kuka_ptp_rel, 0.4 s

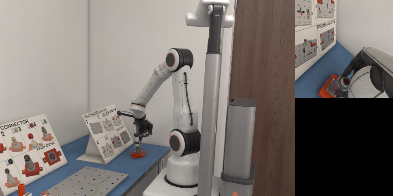R joints 34 4 130 -67 36 84, 427 -351 79, 1 -1 -100, 17 -98 1, 21, tips 21 36 177, 21 95 178, 9 62 105, -14 57 94, -30 55 85. Torso joints 505. Base. Camera -217 1196 614, 36 -92 -15, -93 -36 3

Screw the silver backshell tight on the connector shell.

PTP_REL {A1 -5.80, A2 9.61, A3 -12.50, A4 2.77, A5 30.32, A6 14.22}
GRIP(2.4)
SET_thumb({thumb_x 1.5, thumb_y 19.5, thumb_z -4.7})
SET_index({index_x 2.7, index_y -17.7, index_z -5.0})
SET_middle({middle_x 0.1, middle_y 0.3, middle_z -6.3})
SET_ring({ring_x 0.1, ring_y -0.1, ring_z -5.0})
SET_little({little_x 0.8, little_y 1.2, little_z -5.2})
